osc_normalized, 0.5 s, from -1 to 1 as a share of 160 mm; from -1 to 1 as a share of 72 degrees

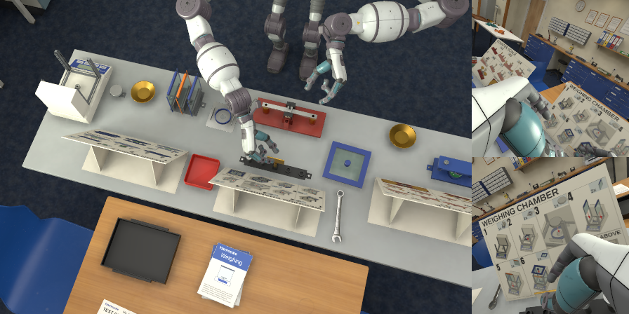R 971 115 134, 8 80 -59, 98 -16 -10, 9, tips 21 37 153, 23 79 155, 9 54 92. L 766 223 323, 67 -46 -58, -57 -82 0, 34, tips 21 -20 153, 22 -95 155, 9 -54 92. Base. Camera 1622 269 1933, -32 -15 -94, -28 96 -6

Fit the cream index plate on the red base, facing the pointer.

[0.005, 0.004, -0.145, 0.000, 0.000, 0.000, 0.91, -0.002, 0.019, -0.007, -0.001, -0.019, -0.008, 0.000, 0.000, 0.005, 0.000, 0.000, 0.000, 0.000, 0.000, 0.000, 0.44, 0.000, 0.000, 0.000, 0.000, 0.000, 0.000, 0.000, 0.000, 0.000, 0.000, 0.000, 0.000]
